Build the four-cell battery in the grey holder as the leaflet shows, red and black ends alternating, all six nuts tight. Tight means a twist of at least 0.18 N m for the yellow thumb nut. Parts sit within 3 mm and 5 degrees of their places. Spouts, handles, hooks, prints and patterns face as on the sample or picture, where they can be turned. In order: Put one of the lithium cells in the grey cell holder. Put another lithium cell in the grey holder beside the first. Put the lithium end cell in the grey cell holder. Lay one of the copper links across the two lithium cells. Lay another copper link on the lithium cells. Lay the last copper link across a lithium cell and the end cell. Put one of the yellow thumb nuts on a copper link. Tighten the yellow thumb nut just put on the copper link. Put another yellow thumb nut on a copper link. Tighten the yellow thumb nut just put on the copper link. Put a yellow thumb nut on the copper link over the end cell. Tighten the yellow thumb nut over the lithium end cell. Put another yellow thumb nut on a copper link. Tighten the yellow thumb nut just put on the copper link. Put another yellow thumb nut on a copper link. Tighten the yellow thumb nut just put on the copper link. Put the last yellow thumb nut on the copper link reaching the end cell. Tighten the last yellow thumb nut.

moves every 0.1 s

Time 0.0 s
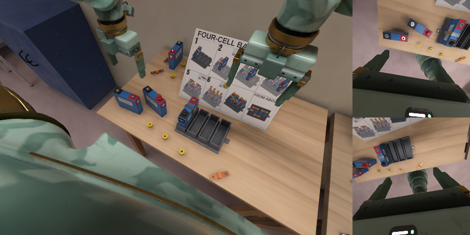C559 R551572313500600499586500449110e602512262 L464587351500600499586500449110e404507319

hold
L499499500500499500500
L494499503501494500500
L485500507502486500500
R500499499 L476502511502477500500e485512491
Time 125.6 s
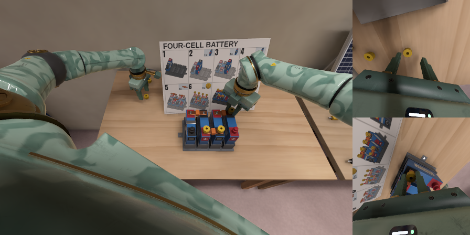C559 R558627336500600500566500425023e585545274 L464649377500600500464500407051e420566327

R500499500500524501500
R500499500500544501500
R499499500500554500500e501507497
R499499500501556500500
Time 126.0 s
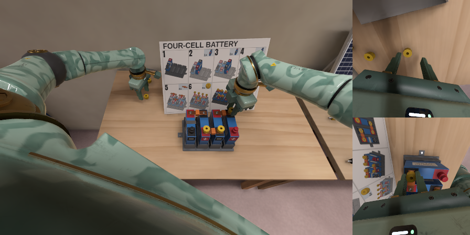C559 R558627336501600500517500402023e585547274 L464649377500600500464500407051e419566327

R500499499501556501500
R500499499501556501500
R500499500501556501500
R500499500501556501500
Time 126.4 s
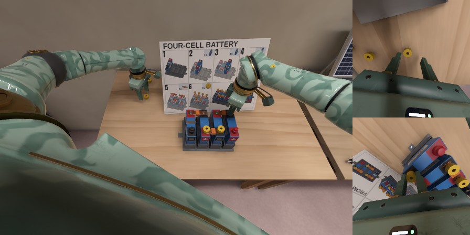C559 R558627336500600499438500421023e586549273 L464649377500600500464500407051e420566327

R500499500501556501500
R499499500502556500500
R500499500502556500500
R500499500502556501500
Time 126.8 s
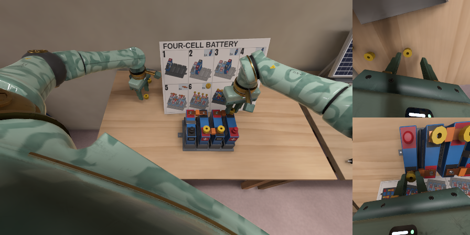C559 R558627336500600499400500494023e586551273 L464649377500600500464500407051e420566327

R500500500501555500500
R500500500501556500500
R500500500501556500500
R500499500502556500500
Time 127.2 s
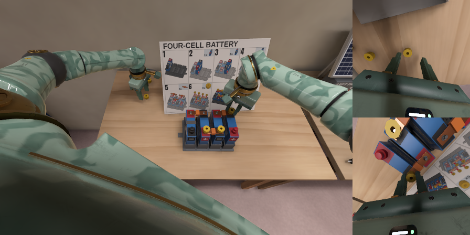C559 R558627336500600499428500569023e586553272 L464649377500600500464500407051e420566327

R500499500502556500500e502511496
R500499500501556500500
R500500500501556500500
R500499500501556500500
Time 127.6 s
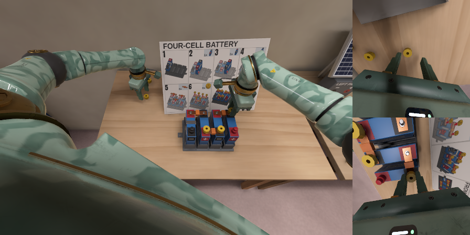C559 R558627336500600500503500600023e586557271 L464649377500600500464500407051e420566327

R500499500501557500500
R500499500501556500500
R500499500501556500500
R500499500500552500500
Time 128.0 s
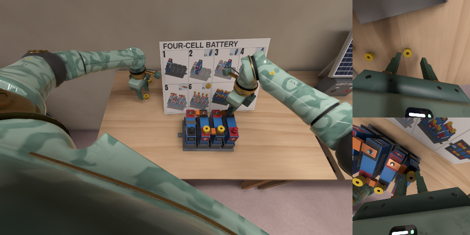C559 R558627336500600500577500564023e586560270 L464649377500600500464500407051e420566327

R500499500500532500500
hold
R500499499500502500500
hold
